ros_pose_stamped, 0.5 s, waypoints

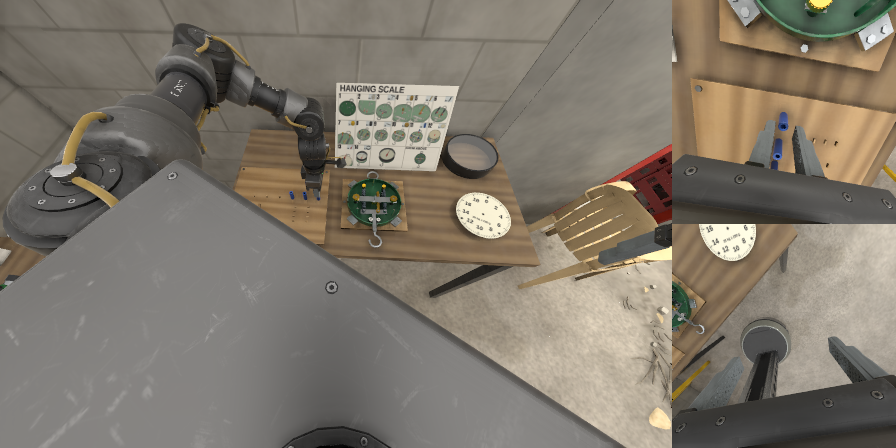R 422 -301 408, 0 0 -100, 0 -100 0, 110. L 457 358 60, 0 0 -100, -88 -47 0, 24. Base. Head 34 63. Camera 102 35 727, 37 26 -89, 56 -83 0
right_pose: {position: {x: 0.4219, y: -0.3008, z: 0.4077}, orientation: {x: 1.000, y: 0.000, z: 0.000, w: 0.000}}
right_gripper: {position: 0.1100}
left_pose: {position: {x: 0.4571, y: 0.3584, z: 0.0595}, orientation: {x: -0.859, y: 0.513, z: 0.000, w: 0.002}}
left_gripper: {position: 0.0237}
base: {forward: 0.0000, left: 0.0000, turn_left: 0.000}
head: {pan: 0.599, tilt: 1.101}

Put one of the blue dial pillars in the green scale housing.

right_pose: {position: {x: 0.4220, y: -0.3009, z: 0.4076}, orientation: {x: 1.000, y: 0.000, z: 0.001, w: 0.000}}
left_pose: {position: {x: 0.4568, y: 0.3595, z: 0.0320}, orientation: {x: -0.858, y: 0.513, z: 0.000, w: 0.002}}
base: {forward: -0.0001, left: 0.0000, turn_left: 0.000}
head: {pan: 0.598, tilt: 1.100}
